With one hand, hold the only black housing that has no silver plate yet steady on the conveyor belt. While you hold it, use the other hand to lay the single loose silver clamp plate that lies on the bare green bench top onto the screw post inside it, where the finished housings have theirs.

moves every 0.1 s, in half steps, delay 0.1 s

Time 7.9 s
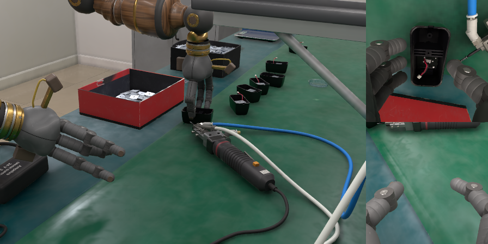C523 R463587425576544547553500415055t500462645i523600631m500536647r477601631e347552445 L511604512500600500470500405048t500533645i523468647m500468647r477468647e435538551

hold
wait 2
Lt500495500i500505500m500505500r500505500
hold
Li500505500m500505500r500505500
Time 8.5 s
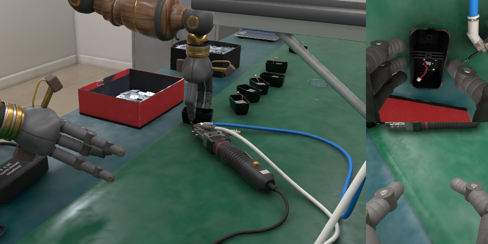C523 R463587425576544547553500415055t500462645i523600631m500536647r477601631e347552445 L511604512500600500470500405045t500532645i523469647m500469647r477469647e435538551

Li500501500m500501500r500501500
Lt500496500i500502500m500502500r500502500
Lt500499500i500501500m500501500r500501500
hold
hold
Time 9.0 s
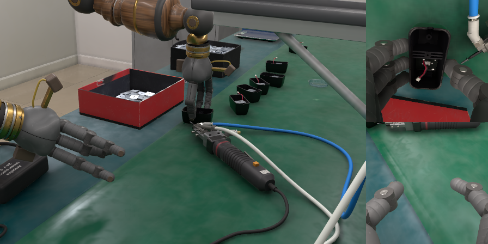C523 R463587425576544547553500415055t500462645i523600631m500536647r477601631e347552445 L511604512500600500470500405038t500529645i523473647m500473647r477473647e435538551

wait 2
L498494500
L498486500
L500476500
L500466500
L498452496500498500500
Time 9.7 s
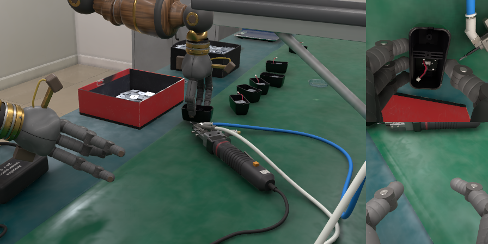C523 R463587425576544547553500415055t500462645i523600631m500536647r477601631e347552445 L511601512500600500470500405038t500529645i523473647m500473647r477473647e435538551

L495438490500494500500t500499500
L485442471500486500500
L471462446500474500500
L464480429500466502500
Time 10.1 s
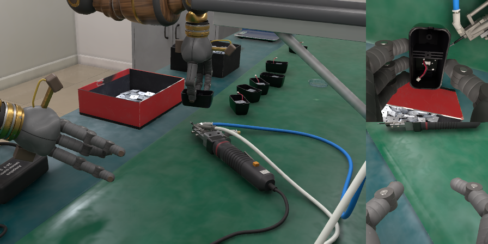C523 R463587425576544547553500415055t500462645i523600631m500536647r477601631e347552445 L509589508501600500478500402038t500529645i523473647m500473647r477473647e433538547

L461492425502464502500
L461500425500462500500
L461506425500462500500
L461508427500464500500
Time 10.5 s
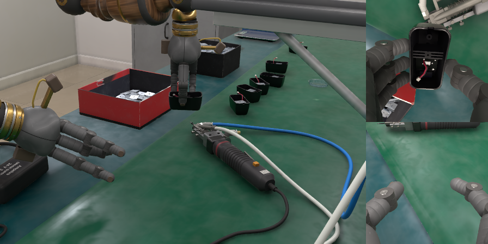C523 R463587425576544547553500415055t500462645i523600631m500536647r477601631e347552445 L501588491500600500506500400038t500529645i523473647m500473647r477473647e428536536

L461510427500464500500t500498499
L463514425500462500500
L463516425500462500500
L464520431500466498500
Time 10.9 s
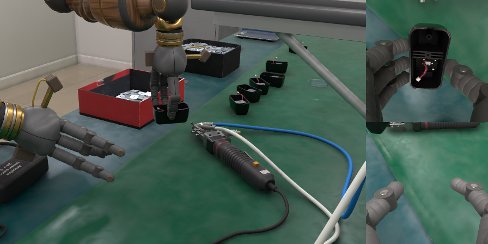C523 R463587425576544547553500415055t500462645i523600631m500536647r477601631e347552445 L492591475499600501534501406038t500528645i523473647m500473647r477473647e424532526

L466524437498470498500
L474530452498476500500
L485532471500484500500t500499500
L493532487i500501500
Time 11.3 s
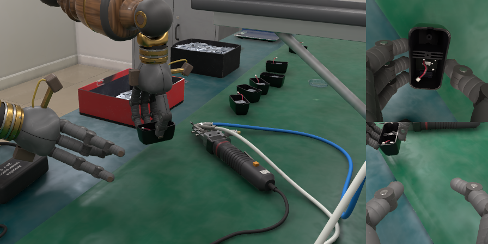C523 R463587425576544547553500415055t500462645i523600631m500536647r477601631e347552445 L486597462500600500553500415038t500528645i523473647m500473647r477473647e424527520

L498528496m500501500
L500522502
L500514502
L500508500
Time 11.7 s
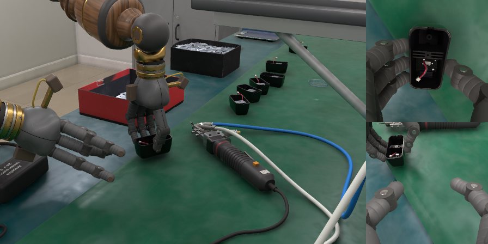C523 R463587425576544547553500415055t500462645i523600631m500536647r477601631e347552445 L485603462500600501554501416038t500529645i523473647m500473647r477473647e425526519

L500506500i500502500
L500504500
hold
Lt500498500
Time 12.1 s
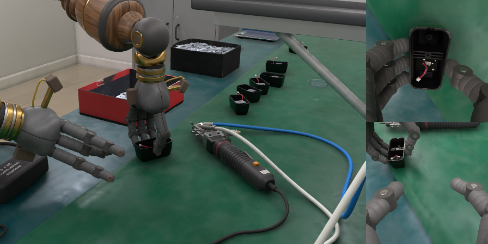C523 R463587425576544547553500415055t500462645i523600631m500536647r477601631e347552445 L485604461500600500554500416038t500529645i523473647m500473647r477473647e426525519

Lm500501500
hold
Lt500502501i500496501m500498501r500496501
Lt500512504i500483504m500487503r500481504
Lt500530504i500454499m500475503r500450498
Lt500539501i500440490m500463501r500438488
Lt500536497i500447484m500464497r500449484
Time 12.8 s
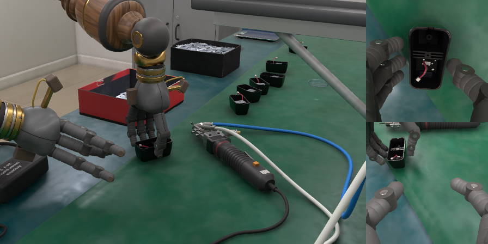C523 R463587425576544547553500415055t500462645i523600631m500536647r477601631e347552445 L485605461500600500554500416069t500543649i523447651m500457650r477444650e426525519

Lt500524496i500468485m500475496
Lr500487491
Lt500506498i500489491r500490492
Lt500504499
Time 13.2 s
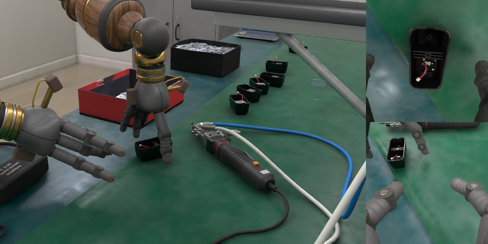C523 R463587425576544547553500415055t500462645i523600631m500536647r477601631e347552445 L485605461500600500554500416126t500572646i523405635m500427647r477404634e426525519

L500490500500498498500t500491499m500508500
L500472500502498496500m500512500
L500458504505502493500t500490499m500511500
L505448510507506491500t500492499m500510500
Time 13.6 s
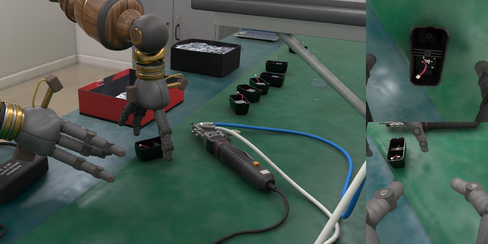C523 R463587425576544547553500415055t500462645i523600631m500536647r477601631e347552445 L486601461502600501554500416111t500565646i523398629m500436647r477398629e423528519

L517452529505514493500t500493499m500511499
L533470553504526498500t500494500m500511500
L544488570504532500500t500494500m500511500
L547496574502534502500t500493499m500512496
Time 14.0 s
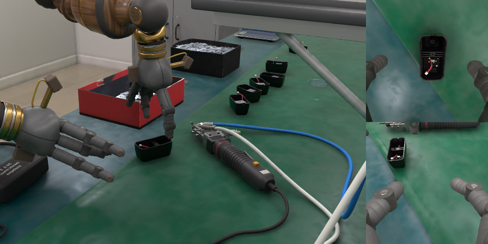C523 R463587425576544547553500415055t500462645i523600631m500536647r477601631e347552445 L491592470507600504542501409092t500558645i523398629m500448647r477398629e422532524

L545496574502536502500t500493499m500512493
L543496576502536502500t500492500m500513488
L539498577502534502500t500492499m500512487
L539496579502534502500t500491496m500511490
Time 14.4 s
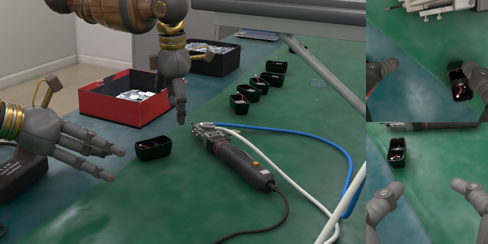C523 R463587425576544547553500415055t500462645i523600631m500536647r477601631e347552445 L501592486506600504516503401069t500551645i523398629m500464638r477398629e427536535

L537496581502536502500t500491493m500509495
L536498583502536502500t500491490m500502498
L536500585502534500500t500487487m500503500
L534498587502534500500t500489490m500502500
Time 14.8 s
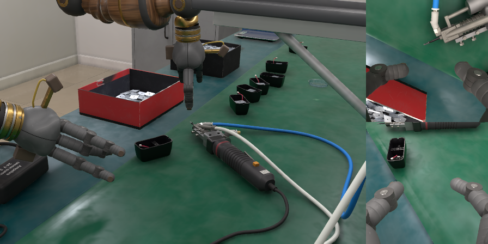C523 R463587425576544547553500415055t500462645i523601631m500536647r477601631e347552445 L509591504506600504489504401049t500539638i523398629m500473631r477398629e432539547

L532498588502536502500t500491493
L530498588502536502500t500495498m500501500
L528500590502534500500t500503504i500500501m500506498r500501501
L524500590502534500500t500506503i500499500m500501500r500499500
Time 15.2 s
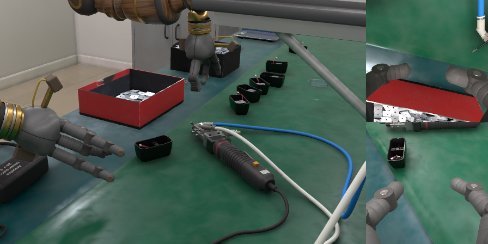C523 R463587425576544547553500415055t500462645i523600631m500536647r477601631e347552445 L516591524507600503462506408037t500529628i523398629m500475631r477398629e435540561

L522498588502536502500t500497500m500501500
L518500587502536502500t500495498m500498501
L515502583502534500500
L511500581502534500500
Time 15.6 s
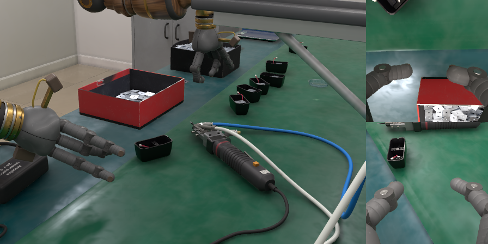C523 R463587425576544547553500415055t500462645i523600631m500536647r477601631e347552445 L521591543507600503439507421035t500529630i523397629m500476631r477398630e437540575

L507500578500536502500m500499500
L505500574500536502500
L502502570502534500500
L498502566502534500500
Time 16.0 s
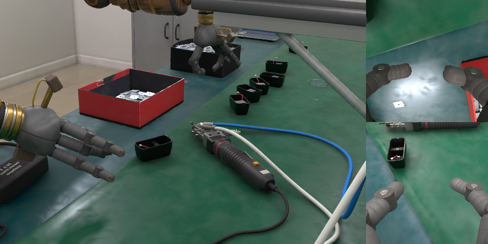C523 R463587425576544547553500415055t500462645i523600631m500536647r477601631e347552445 L522592560507600502420507441034t500527629i523397629m500475631r477399630e437538588

L494504563502536500500
L493504559502536500500
R503500506 L489504555502534502500
R508502517 L487506553500534502500
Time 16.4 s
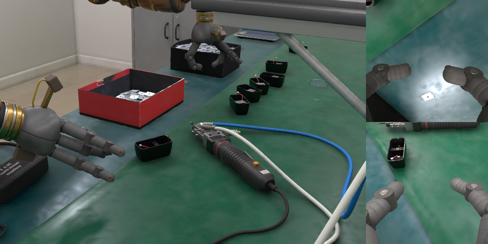C523 R463587425576544547553500415055t500462645i523601631m500536647r477601631e347552445 L521593574507600501407507465034t500527629i523397629m500475631r477399630e435537600

R510506527 L484508550500534502500
R513508535 L482508548502534502500
R516510541500498500500 L480510546502536504500
R518512547 L478510544500536504500
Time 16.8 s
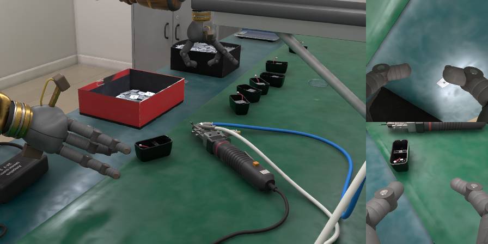C523 R466589432576544548553500415055t500462645i523600631m500536647r477601631e349553450 L517594585506600501401506491034t500527629i523397629m500475631r477399630e431535610

R518512549 L476510542500534504500
R519512551 L476510542502534502500
R519512551 L473512541502534504500
R518512549500498500500 L473512535500532504500
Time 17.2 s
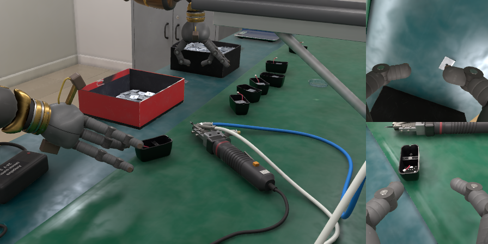C523 R470592443576544548554500416055t500462645i523600631m500536647r477601631e352553457 L512597594503600500402503518034t500527629i523397629m500475631r477399630e427532619

R516510541 L477508530500528504500
R513508533 L480506526500524504500
R510508525 L484506520500518502500
R508504519 L487504515500514502500
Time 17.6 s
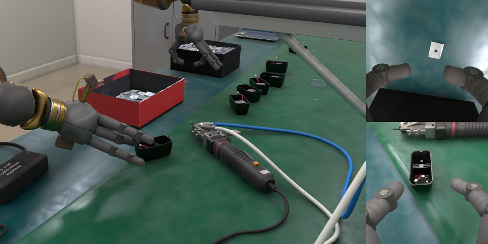C523 R473594451575544549554500416055t500462645i523600631m500536647r477601631e355553462 L507599600501600500407501538034t500527629i523397629m500475631r477399630e425530624

R505500514 L491502509500510502500
hold
L498498500
hold
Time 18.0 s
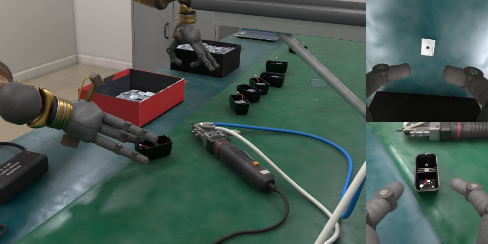C523 R474594454576544549554500416055t500462645i523600631m500536647r477601631e355553463 L506599602500600500410500543034t500527629i523397629m500475631r477399630e424529626

hold
hold
R504512504 L500516500
R509524507 L500534500
R513532509 L500542500
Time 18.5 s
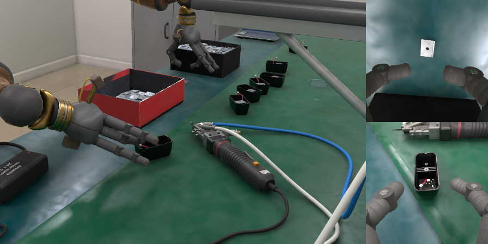C523 R475597454576544549554500416055t500462645i523601631m500536647r477601631e356552463 L505603602500600500410500543034t500527629i523397629m500475631r477399630e424531624

R515534511 L500542502
R513528511 L498538500
R511522509 L500530500
R511516507 L500522500
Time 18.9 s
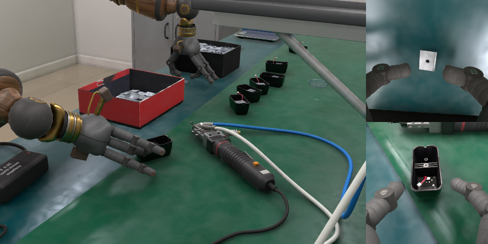C523 R478604457575544549554500416055t500462645i523600631m500536647r477601631e361550462 L506612602500600500410500543034t500527629i523397629m500475631r477399630e424535619

R511512507 L500516500
R509508507 L498514500
R509504505 L498510500
L498508502
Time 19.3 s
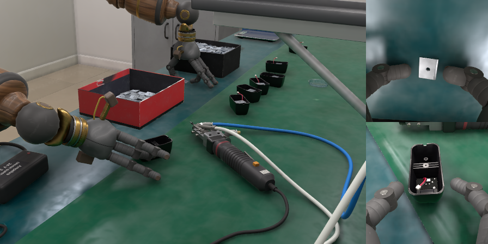C523 R480606458576544549554500416055t500462645i523601631m500536647r477601631e364548461 L506614602500600500410500543034t500527629i523397629m500475630r477399630e424536618

R502502502
hold
Lm500500501
Rt500504500i500502498m500496500r500502498 Lt500496501m500504501
Rt500508500m500493500 L498504500
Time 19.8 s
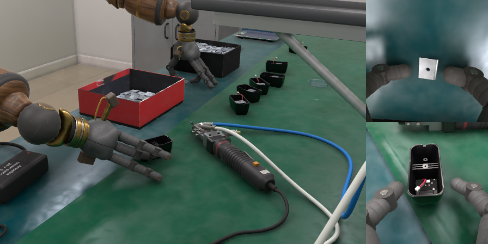C523 R481606458576544549554500416055t500462645i523600631m500536647r477600631e364548461 L506614602500600500410500543034t500527629i523397629m500475630r477399630e424536618

Rt500504500i500501499m500494499r500501499 Lt500496500
Rt500503500i500503498m500497500r500503498 L500504502t500496500m500505500
Rt500505500m500495500 Lm500505500
Lt500497500m500505500
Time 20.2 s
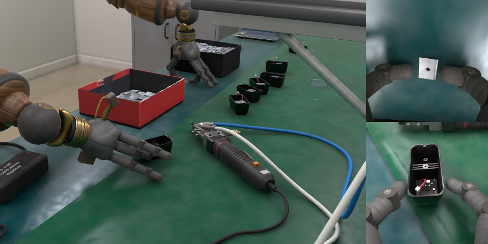C523 R481606458576544549554500416045t500467645i523600631m500530646r477600631e364548461 L506614602500600500410500543027t500523629i523397629m500479630r477399630e424536618

Rt500505500m500495500 Lt500497500m500505500
Rt500503499m500496499 Lt500497500m500505500
Rt500506499i500495504m500492498r500495504 Lt500496500m500505500
Ri500494505m500492498r500494505 Lt500496500m500505500
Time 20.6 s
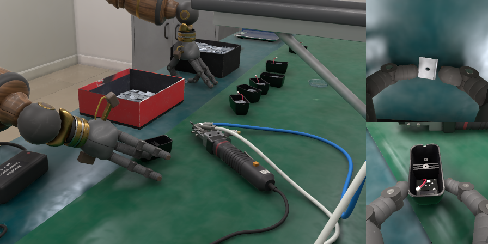C523 R481606458576544549554500416037t500471645i523602629m500526647r477602629e364548461 L506614602500600500410500543020t500522629i523397629m500484630r477399630e424536618

Rt500506499i500494505m500492498r500494505 Lt500496500m500505500
Ri500494505m500492498r500494505 Lt500496500m500505500
Ri500494505r500494505 Lt500500499m500502499r500499499
Ri500493505r500493505 L498504500t500498498i500503503m500505497r500502501
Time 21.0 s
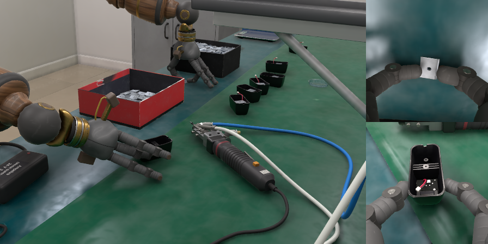C523 R481606458576544549554500416035t500472645i523595635m500525646r477595635e364548461 L506614602500600500410500543015t500520629i523397629m500487631r477399630e424535618

Ri500494504r500494504 L498498500i500507506r500505504
Ri500497502r500497502 L498488500t500496499i500508506m500506498r500506505
Ri500497502m500493499r500497502 L498482500i500507506r500506505
Rt500504499 L498480500i500506505r500504503
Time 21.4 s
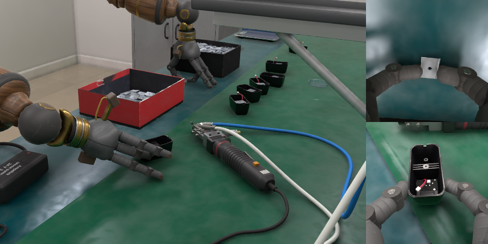C523 R481606458576544549554500416035t500472645i523590639m500525646r477590639e364548461 L506613602500600500410500543015t500520629i523404635m500488631r477405636e424535619

Ri500499501 L500472500i500507505m500505497
L502464498i500504503
Ri500501499m500494498r500501499 L501458488i500501501m500506497r500501501
Rt500503499i500504497 L500456474500496500500
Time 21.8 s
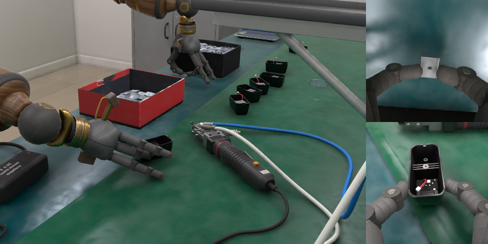C523 R481606458576544549554500416035t500472645i523589640m500525647r477588641e364548461 L506606602500600500410500543014t500520629i523412640m500488631r477408638e424532622

Rm500495499r500502498 L501458448500488502500
Ri500502498 L503464421500482502500
Rt500504499m500494499 L504464407500480502500
Rt500505499i500498501m500492498r500499501 L502462403502480502500
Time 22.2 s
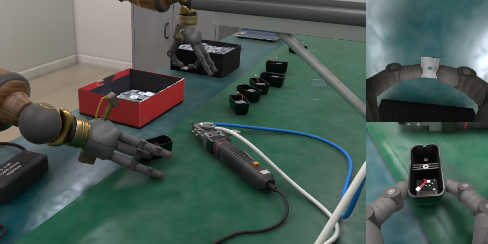C523 R481606458575544549555500416035t500472645i523591638m500525647r477589639e364548461 L506598588499600500406499534014t500520629i523409639m500488631r477409639e426536615

Ri500496503m500493498r500497502 L496458404502480502500
Ri500495503 L493458406502478502500
R500500502 L493462406502478502500
Rt500504499i500498501 L493468404504478502500
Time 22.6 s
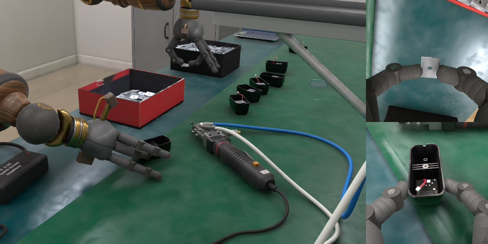C523 R480606458576544549554500416035t500472645i523587641m500525646r477587641e364548461 L506589567498600502402498518014t500520629i523409638m500488631r477409639e430541598

R502500500m500494498 L491474400502478502500
Ri500501499m500494499 L487478399502478502500
Rt500505499 L483486399502480502500
R500498500i500499500m500492498r500499501 L485494397500482500500
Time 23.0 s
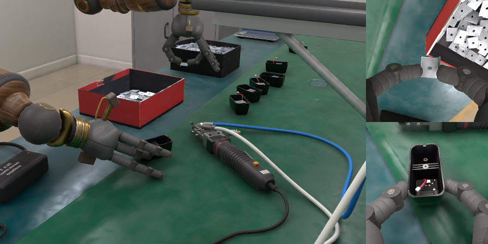C523 R481606458575544549555500416035t500472645i523586641m500525646r477587641e364548461 L503583545496600504400496501014t500520629i523409638m500488631r477409639e430545578

R500500498t500506499i500498501r500498501 L485502395500480498500
Rt500505499r500497501 L485510395502480498500
Rm500493498r500498501 L485514397500480496500
L485518399499480494500
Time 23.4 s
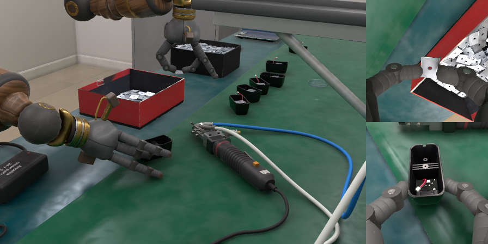C523 R481606458576544549554500416035t500472645i523585641m500525646r477584642e364548461 L500585522496600504401497486014t500520629i523409638m500488631r477409639e428545558

Ri500501500r500501500 L487522403499480494500
L487524401499478494500
Rr500501499 L485526401499478492500
R500498500 L483522401499478492500
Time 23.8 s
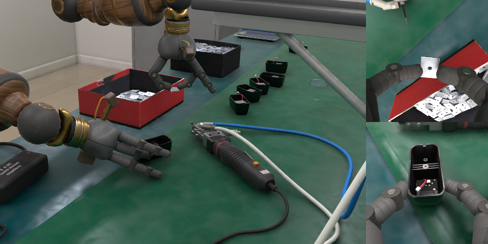C523 R481606458576544549554500416035t500472645i523585641m500525646r477585642e364548461 L497590500500600503405501470014t500520629i523409638m500488631r477409639e424542541

L481520401499478492500
L479516403499480492500
L478512416499482494500
L480508432500484496500
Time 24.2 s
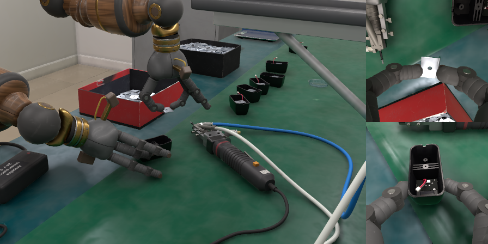C523 R481606458576544549554500416035t500472645i523585641m500525646r477585641e364548461 L493594478505600504411506455014t500520629i523409638m500488631r477409639e422535527

R500500500 L481504447500488496500
L484502459500492496500
L487500469500494498500
L490500475498496498500
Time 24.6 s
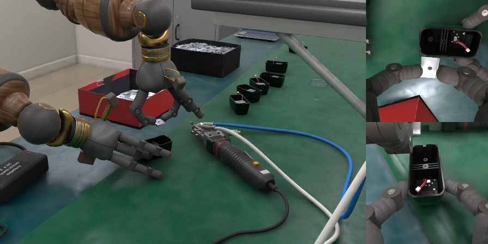C523 R481606458576544549554500416035t500472645i523585641m500525646r477586641e364548461 L489595467507600505415509448014t500520629i523409638m500488631r477409639e421530521

L495500486
hold
L500498500500500500500
hold
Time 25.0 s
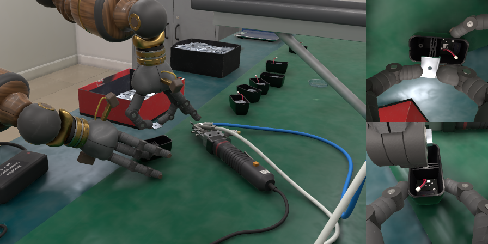C523 R481606458576544549554500416035t500472645i523585641m500525646r477586641e364548461 L488595465507600504416509446014t500520629i523409638m500488631r477409639e421530520

hold
R500498500 L500510498
L502520496
L502524496
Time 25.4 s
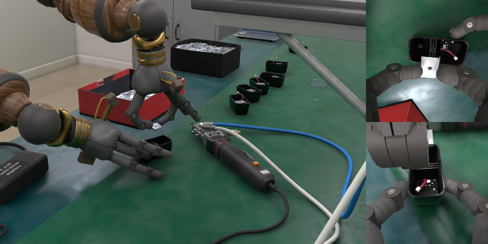C523 R481606458576544549554500416035t500472645i523585641m500525646r477586641e364548461 L489597464507600505416509446014t500520629i523409638m500488631r477409639e422529520

L502526498
L502524498
L500518500
L500512500
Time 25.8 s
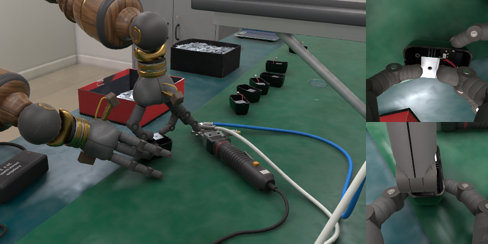C523 R481606458575544549554500416035t500472645i523585641m500525646r477586641e364548461 L489602463507600505416509446014t500520629i523409638m500488631r477409639e424526519

L500510500
L500508500
L500506502
L500502500
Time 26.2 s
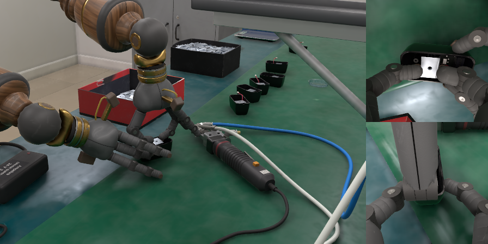C523 R481606458576544549554500416035t500472645i523585641m500525646r477586641e364548461 L489605464507600505416509446014t500520629i523409638m500488631r477409639e425526519

L500500500
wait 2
Lt500498499m500503498
Lt500499500m500501500
Lt500502500m500498500
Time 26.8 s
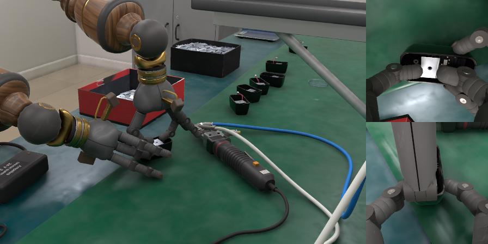C523 R481606458576544549554500416035t500472645i523585641m500525646r477586641e364548461 L489605464507600505416509446014t500520629i523409638m500488631r477409639e425525519

Lt500503500m500497500
Lt500504500m500496500
Lt500501500
hold
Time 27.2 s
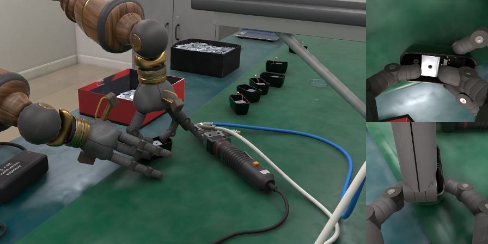C523 R481606458576544549554500416035t500472645i523585641m500525646r477586641e364548461 L489605464507600505416509446019t500522629i523409638m500485631r477409639e425525519

hold
Lt500499500m500498500
hold
hold
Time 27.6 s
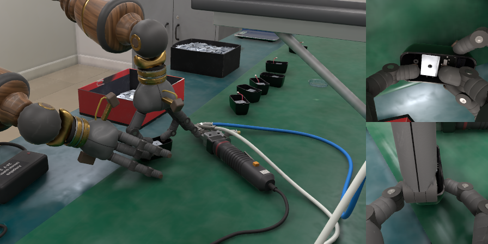C523 R481606458576544549554500416035t500472645i523585641m500525646r477586641e364548461 L489605464507600505416509446020t500522629i523409638m500484630r477409639e425526519

Lm500499501
L498498500
L498494500
L500490500
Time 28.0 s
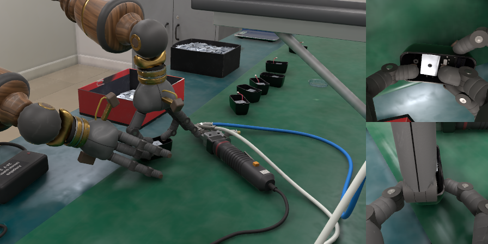C523 R481606458576544549554500416035t500472645i523585641m500525646r477586641e364548461 L489605464507600504416509446021t500521629i523409638m500483631r477409639e425526519

L500486500t500499500i500495496m500499500r500495496
L500482500i500494495r500494495
L498480502i500493495r500494495
L498474502t500499500i500492494r500492493
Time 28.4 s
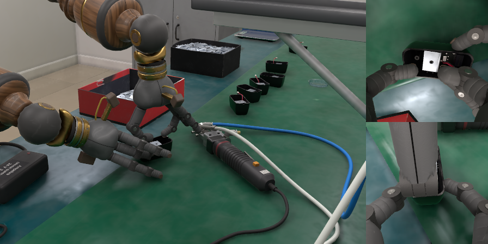C523 R481606458576544549554500416035t500472645i523585641m500525646r477586641e364548461 L489602464508600504416509446021t500521629i523405635m500482631r477405636e424527519

L500468500i500494495
L500466500r500495496
L498470500i500498498
L498478500
